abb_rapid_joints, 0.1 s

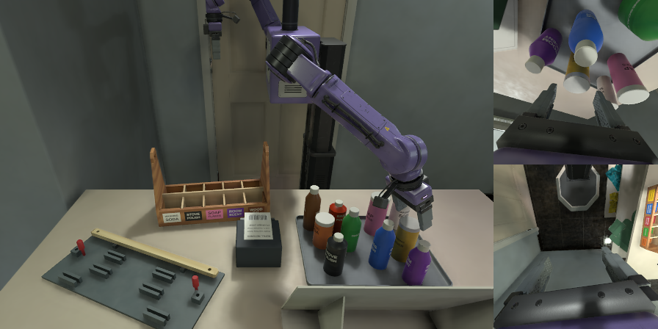R joints 156 25 60 115 -7 -91 86, 345 -49 421, 0 0 -100, -13 99 0, 94. L joints 142 70 -104 83 52 -53 83, -206 675 148, -41 -14 -90, 33 -94 0, 70. Torso joints 823. Base. Camera 206 1292 640, 1 -87 -49, -100 -1 -1
T_ROB_R: MoveAbsJ [155.9,25.0,60.1,114.8,-7.1,-91.4,85.6], vmax, fine, tool0;
T_ROB_R: g_MoveTo 94.0;
T_ROB_L: MoveAbsJ [141.7,69.5,-104.1,82.9,52.0,-53.0,83.2], vmax, fine, tool0;
T_ROB_L: g_MoveTo 69.7;
Set_torso [823.2];
Set_base [0.0,0.0,0.0];

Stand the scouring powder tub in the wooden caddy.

T_ROB_L: MoveAbsJ [141.1,73.2,-100.6,80.5,49.8,-49.8,84.7], vmax, fine, tool0;
